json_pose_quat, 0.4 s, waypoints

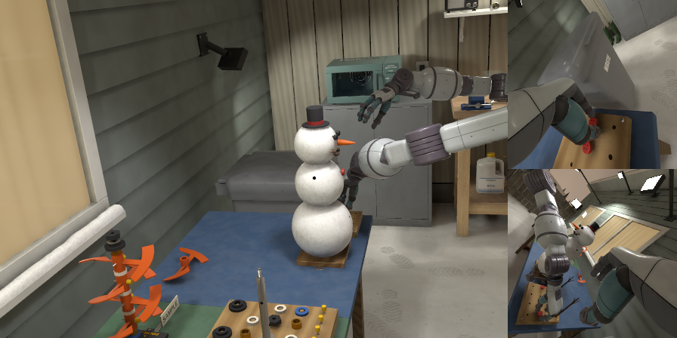R 718 -344 356, 46 32 -83, 33 80 49, 78, tips 21 9 153, 30 107 154, 6 107 154. L 821 -208 22, 17 14 -98, -64 77 0, 8, tips 21 -37 153, 23 -76 155, 9 -54 92. Base. Camera 484 1828 914, 31 -90 -32, -95 -30 -10
{"right": {"position": [0.718, -0.344, 0.356], "rotation": [0.194, 0.223, 0.930, 0.219], "gripper": 0.078, "thumb": [0.021, 0.009, 0.153], "index": [0.030, 0.107, 0.154], "middle": [0.006, 0.107, 0.154]}, "left": {"position": [0.821, -0.208, 0.022], "rotation": [0.105, -0.335, 0.936, 0.037], "gripper": 0.008, "thumb": [0.021, -0.037, 0.153], "index": [0.023, -0.076, 0.155], "middle": [0.009, -0.054, 0.092]}, "base": [0.000, 0.000, 0.000]}

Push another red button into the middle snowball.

{"right": {"thumb": [0.021, 0.008, 0.153], "middle": [0.006, 0.106, 0.154]}, "left": {"position": [0.821, -0.207, 0.046], "rotation": [0.111, -0.336, 0.935, 0.034], "gripper": 0.000, "thumb": [0.021, -0.040, 0.152], "index": [0.024, -0.073, 0.154], "middle": [0.009, -0.053, 0.086]}}
